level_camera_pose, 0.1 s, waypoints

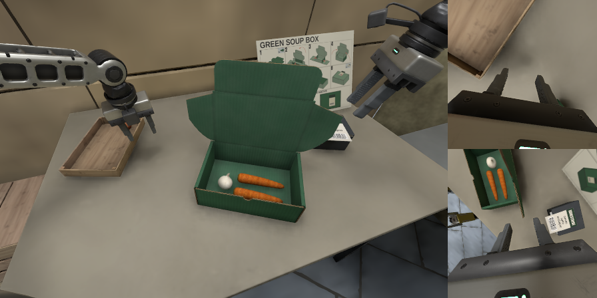R 288 229 356, -31 95 7, 20 0 98, 45. L -246 379 438, 1 99 14, 90 -7 43, 57. Base. Head 11 46. Camera 480, 0 72 70, 100 0 0
R572557339469595507520500598045 L438595359501599514590493543057 B500500500 E500500

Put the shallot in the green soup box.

L415598381501597523587488548057 E500499
